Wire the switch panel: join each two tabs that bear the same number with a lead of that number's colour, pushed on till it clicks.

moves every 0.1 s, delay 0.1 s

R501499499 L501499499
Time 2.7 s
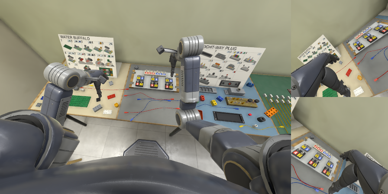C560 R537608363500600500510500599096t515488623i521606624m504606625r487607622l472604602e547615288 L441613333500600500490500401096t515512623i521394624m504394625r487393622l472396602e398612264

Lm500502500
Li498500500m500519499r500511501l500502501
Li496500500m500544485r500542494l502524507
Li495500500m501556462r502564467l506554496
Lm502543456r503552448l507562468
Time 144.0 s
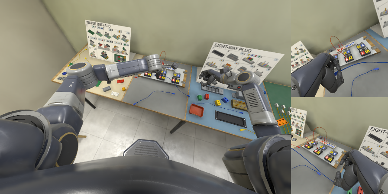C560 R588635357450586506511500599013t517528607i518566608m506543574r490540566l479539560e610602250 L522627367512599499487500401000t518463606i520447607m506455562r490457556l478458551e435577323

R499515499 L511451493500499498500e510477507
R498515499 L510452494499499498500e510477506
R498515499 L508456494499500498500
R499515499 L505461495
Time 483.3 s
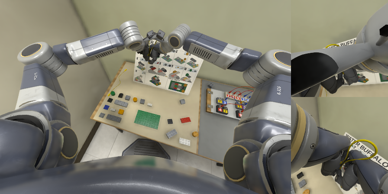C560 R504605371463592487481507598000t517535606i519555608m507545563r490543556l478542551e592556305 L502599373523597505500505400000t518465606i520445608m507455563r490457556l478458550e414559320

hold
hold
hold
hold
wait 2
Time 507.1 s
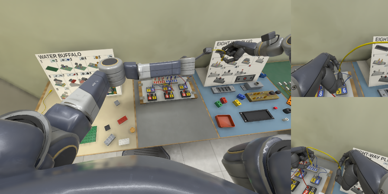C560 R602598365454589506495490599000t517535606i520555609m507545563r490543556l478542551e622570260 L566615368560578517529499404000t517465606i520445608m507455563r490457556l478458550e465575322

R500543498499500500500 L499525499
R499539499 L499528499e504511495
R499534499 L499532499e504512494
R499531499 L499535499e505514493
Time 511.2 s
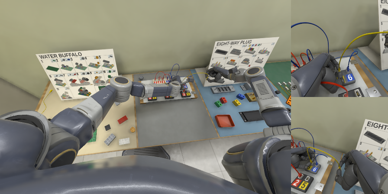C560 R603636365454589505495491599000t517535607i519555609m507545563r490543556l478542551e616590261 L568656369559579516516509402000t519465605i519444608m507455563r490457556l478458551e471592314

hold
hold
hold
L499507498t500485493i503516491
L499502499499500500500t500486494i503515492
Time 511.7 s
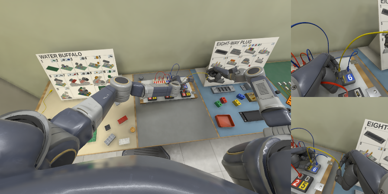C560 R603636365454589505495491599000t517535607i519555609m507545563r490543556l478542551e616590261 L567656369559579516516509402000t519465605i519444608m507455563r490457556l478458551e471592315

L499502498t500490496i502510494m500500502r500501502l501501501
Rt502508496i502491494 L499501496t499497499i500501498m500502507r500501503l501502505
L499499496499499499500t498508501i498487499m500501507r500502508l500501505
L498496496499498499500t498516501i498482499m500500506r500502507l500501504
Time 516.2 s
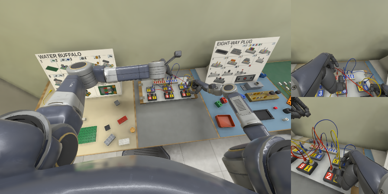C560 R575653352441581500489492599000t519535607i519555608m507545563r490543556l478542551e609603250 L535616365560578518530499405018t517476606i517430607m506456575r490460566l479461559e434580322

hold
hold
R500503499t500510496i502489493
R500506498t501515492i503485489m500500501
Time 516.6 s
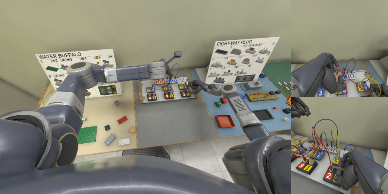C560 R575653352441581500489492599000t519535607i519555608m507545563r490543556l478542551e609604250 L535616365560578518530499405018t517476606i517430607m506456575r490460566l479461559e435580322

R499508497t501516491i503484488
R499510497t501517491
R499512496m500500499
R499512496i503484489
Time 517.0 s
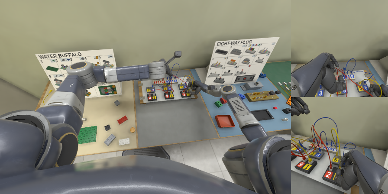C560 R576655352441581500489492599000t519535607i519555607m507545564r490543556l478542551e608605250 L535616365560578518530499405018t517476606i517430607m506456575r490460566l479461559e435580323

R499511496
R499511496t500517490i502484491
hold
hold
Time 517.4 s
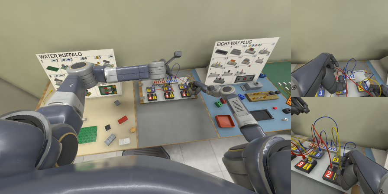C560 R576656353441581501489491599000t519535606i519556607m507545562r490543556l478542551e608606251 L535616365560578518530499405018t517476606i517430607m506456575r490460566l479461559e435580323

R499506498
R499502499t500513494i502487494
R499501498t500505498i500495498
R500501496t500499500i501500500
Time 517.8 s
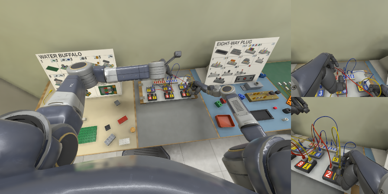C560 R576656353442581500489492599000t519535606i519556608m507545562r490543556l478542551e608605251 L535616365560578518530499405018t517476606i517430607m506456575r490460566l479461559e435580323

R500499496t501497500i501502499
R500496496499500499500i500502499
R500490497499501498500t500497500i500501499
R501485498500501497500t500500499e510488499
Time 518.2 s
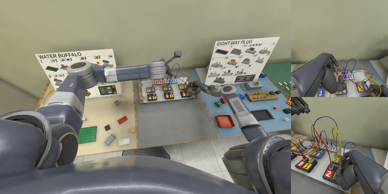C560 R575655351442581499489493599004t520533606i519559608m507545562r490543556l478542551e608605249 L535616365560578518530498405018t517476606i517430607m506456575r490460566l479461559e435580322

R501481499500501496500t500501500i501501500m500500501e512485500
R501478500499501496500t499501500i500502500m500499503r500499502l500499501
R501476500499501496500i499502501m500499507r500500504l500500503
R502474499499501497500t498496500i498505500m500498507r500499504l500499504
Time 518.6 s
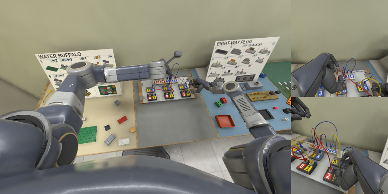C560 R576648352446584500490494599004t520533606i520560607m507545563r490543557l478542551e612599249 L535616365560578518530499405018t517476606i517430607m506456575r490460566l479461559e434580323

R502471498499501498500t497488500i497513500m500499507r501497504
R502468498499501498500t497485502i498516500m499500505r501498504l501498505e511481501
R503466497i498513500r500498504l501498503e511479501
R503464497t499493501m500501502r500500502l501499503e509481500
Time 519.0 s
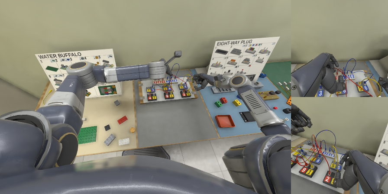C560 R578635351450587499492496600019t517523606i517571608m507543572r490540562l478540556e617591248 L535616365560578518530499405018t517476606i517430607m506456575r490460566l479461559e434580322

R503463497r500500502e508482500
R503464497t499498499m500500501l500500501e507483501
R502468497t500499499r500500502e506485501
R502472497e505486501
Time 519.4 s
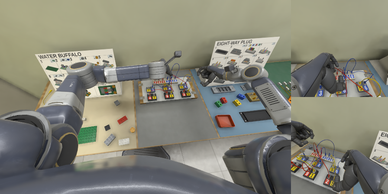C560 R580618350450587499492496600030t516516607i516578608m506543574r490540565l478539559e621582248 L535616365560578518530499405018t517476606i517430607m506456575r490460566l479461559e434580322

R501480498
R501487499
R499494499
R499497499
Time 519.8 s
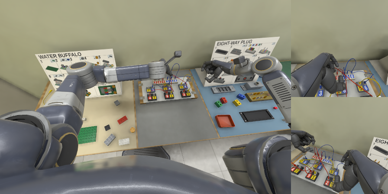C560 R581611350450587499492496600030t516516607i516578608m506543574r490540566l478539559e622578248 L535616365560578518530499405018t517476606i517430607m506456575r490460566l479461559e434580322

R499499499
hold
hold
hold
R493499499t501508500i501492500 L499495499t501495500i500504500
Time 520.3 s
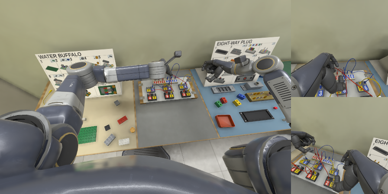C560 R581610350450587499492496600030t516516607i516578608m506543574r490540566l478539559e622578248 L535616365560578518530499405018t517476606i517430607m506456575r490460566l479461559e434580322

R485499499500501500500t500506500i500498500 L499488499
R475499499500503500500t500507498i501493498m500500498r500501498l501500499 L499479499i501504500e499490503
R467500499500504500500t500502500i500495500m500501500r500501500l501500501 L498472499i500504500e500483505
R460500498499504500500i501495500m500500501 L495467499t500499500e499480505
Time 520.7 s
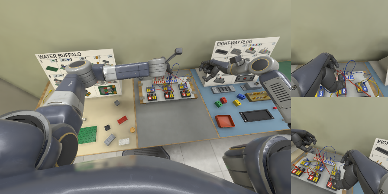C560 R575610350450587500494497600021t516522606i516574607m506543574r490540566l478539559e622578249 L535611365560578518530498405011t517471606i517433607m506456575r490460566l479461559e434578323

R457499498499504500500i500496501m500500501r500500501l500500501 L491466500500499501500t500499500
R461499499500504500500t501503500e500489517 L482470503498498503500t500501500m500500499
R468499499500503500500e499492516 L473477504497497505500t500498499i501504499m500500497r500499498l500499499
R477499499499503500500t500502499i500497499e498496514 L463484505496495507500t500500499i500501500m500500499r500500501l499500500
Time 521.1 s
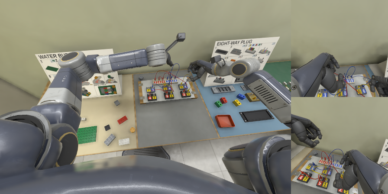C560 R558611350450587502500498600017t517524607i517568608m506543574r490540566l479539560e623574254 L531598366558579518532498405009t518470606i518436607m506457575r490460566l479461559e432569325

R483499499t500507497i501492497m500500497r500500497l500500498e498498511 L456490507496494508500t500497499i500503499m500500499r500500499l500500499
R485500499500501500500t500500499i500498500m501500500r499500500l500500499 L453493508495494509500t500500501i500498501m500500502r500500501l500500501
R486500498500501500500t501504499i501496499m500500498r500500498l500500498 L452493508495494509500
R486500498500502500500t500498502i499504502m500500502r500500502l500500501 L451494508495494509500i500498501e476489492
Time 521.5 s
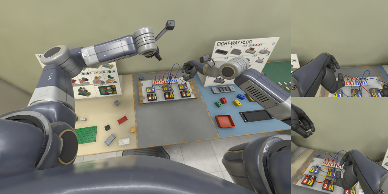C560 R550611350450587503503498600009t517529605i518562606m506543572r490540565l479539558e622573259 L513593369547587517540496408006t518469605i518438607m506457573r490460565l479461559e424564323

R486499499r500500501 L451493508495494509500e478486492
R486499499500501500500t500498501 L452493508495494509500e481487492
R486499499500501500500 L452494508495494509500e481488491
R487499499500502500500 L452494508495494509500e482488490
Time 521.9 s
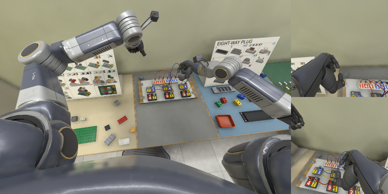C560 R544610350450586504505499600012t517528606i517566608m506543574r490540566l478539559e621573262 L492590373534593514548495413008t518469607i518436608m506457574r490460566l479461560e414558320

R486500499 L452494507495494509500e485489491
R486500499499501500500 L453494508495494510500e487491492
R486500499499501500500 L453494508495494510500e488491492
R487500499 L453494508495494509500e488488491
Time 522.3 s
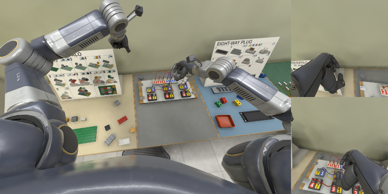C560 R538611350450587504507500600013t517528606i517566608m506543574r490540566l478539559e619574268 L468588377517598508558497418008t518469607i518436608m506457574r490460566l479461560e405553314

R487499498500501500500 L453494508495494509500e490490492
R488499498500502500500 L458494507496494508500e492491493
R490499499 L465495506497495507500e496492496
R493500499 L474497504498497505500e497495497
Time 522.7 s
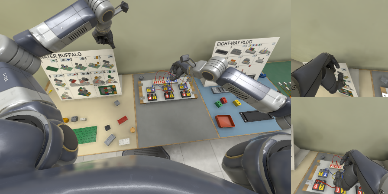C560 R533611350450587505509500600013t517528606i517566608m506543574r490540566l478539559e618575271 L450586380506600503564498423008t518469607i518436608m506457574r490460566l479461560e402549312

R496500499 L484498502499498503500
R498500499 L493499500499499502500
L498499499
R500499499
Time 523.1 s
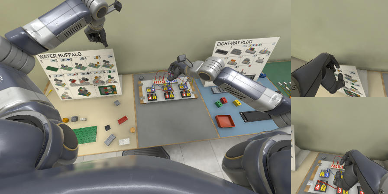C560 R531611350450587505509500600013t517528606i517566608m506543574r490540566l478539559e617575273 L442585382501600500567500426008t518469607i518436608m506457574r490460566l479461560e400547310

hold
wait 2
R501500498
L501500498
hold
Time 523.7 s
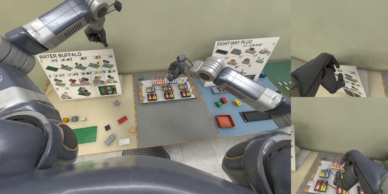C560 R531611350450587505509500600013t517528606i517566608m506543574r490540566l478539559e617575273 L442585382500600500567500426008t518469607i518436608m506457574r490460566l479461560e400547310

L501500499
hold
L500499499
B500502503
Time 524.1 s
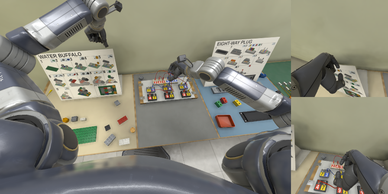C560 R531611350450586505509500600013t517528606i517566608m506543574r490540566l478539559e617575273 L442585382500600500567500426008t518469607i518436608m506457574r490460566l479461560e401548311

B499507512
B497515525
R497499499500501499500 B496522538
B495529549
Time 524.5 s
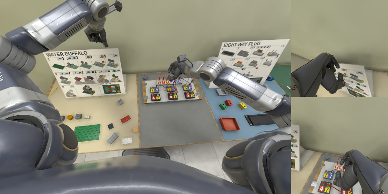C560 R530611350450586505510500600013t517528606i517566608m506543574r490540566l478539559e617575271 L441585382500600500567500426008t518469607i518436608m506457574r490460566l479461560e401547312

B493534559
B492539567
R499499498 B491541572
B490542574
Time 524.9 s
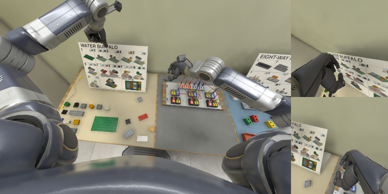C560 R531611349450587505510500599013t517528606i517566608m506543574r490540566l478539559e617575272 L442585381500600500567500426008t518469607i518436608m506457574r490460566l479461560e400547310

B490542574
B491542572
B492539567
B493534560
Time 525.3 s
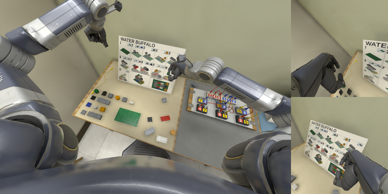C560 R531611349451587505510500599013t517528606i517566608m506543574r490540566l478539559e621575270 L442585381500600500567500426008t518469607i518436608m506457574r490460566l479461560e405547313

B494529551
B496523540
B497516528
B498508515
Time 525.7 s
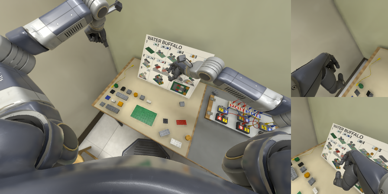C560 R532611350451587505510500599013t517528606i517566608m506543574r490540566l478539559e620575272 L442585382501600500567499426008t518469607i518436608m506457574r490460566l479461560e404547312

hold
hold
hold
hold
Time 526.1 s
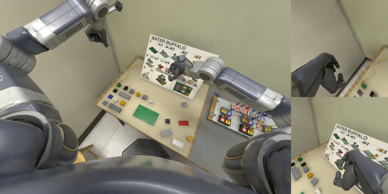C560 R531611350450587505510500599013t517528606i517566608m506543574r490540566l478539559e617575273 L442585382500600500567500425008t518469607i518436608m506457574r490460566l479461560e400547311

hold
hold
hold
hold
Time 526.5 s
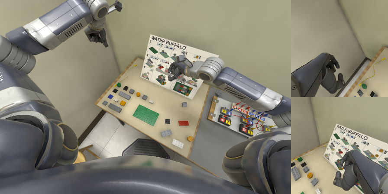C560 R531611350451587505510500599013t517528606i517566608m506543574r490540566l478539559e617575273 L442585382500600500567500426008t518469607i518436608m506457574r490460566l479461560e401547311

hold
L500505499
L500513498
L500524498
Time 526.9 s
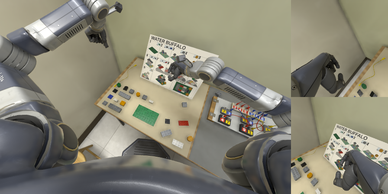C560 R531611350450587505510500599013t517528606i517566608m506543574r490540566l478539559e617575273 L442587382500600500567500426008t518469607i518436608m506457574r490460566l479461560e400548311

L501533498
L502542498e498521500
L501547498e499522499
L501549498e500524499
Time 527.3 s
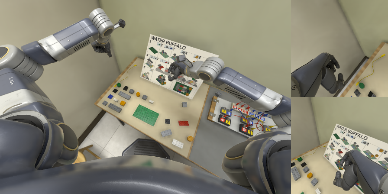C560 R531611350451587505510500599013t517528606i517566608m506543574r490540566l478539559e617575273 L442603381500600500567500426008t518469607i518436608m506457574r490460566l479461560e400556310

L502550498e504525501
L502550498e504525500
L502550498e506526500
L501550498e506525499
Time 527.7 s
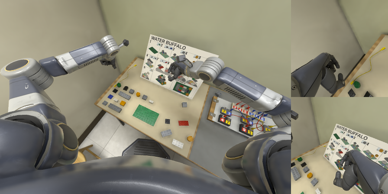C560 R531611350451587505510500599013t517528606i517566608m506543574r490540566l478539559e617575273 L443625381500600500567500426008t518469607i518436608m506457574r490460566l479461560e400566310

L501549498e507524499
L500544499e508522499
L500537499e507518499
L500526499
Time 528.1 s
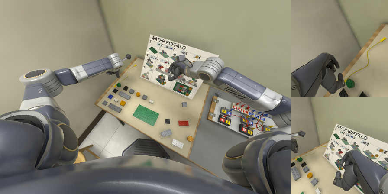C560 R531611350451587505510500599013t517528606i517566608m506543574r490540566l478539559e617575273 L443648381500600500567500426008t518469607i518436608m506457574r490460566l479461560e404579309

L500516499
L500507499
hold
hold
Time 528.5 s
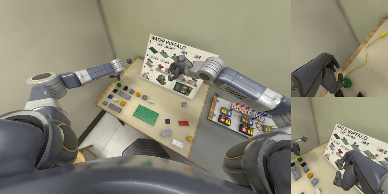C560 R531611350451587505510500599013t517528606i517566608m506543574r490540566l478539559e617575273 L444653381500600500567500426008t518469607i518436608m506457574r490460566l479461560e405581309

hold
hold
hold
L499498499
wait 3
L501502501
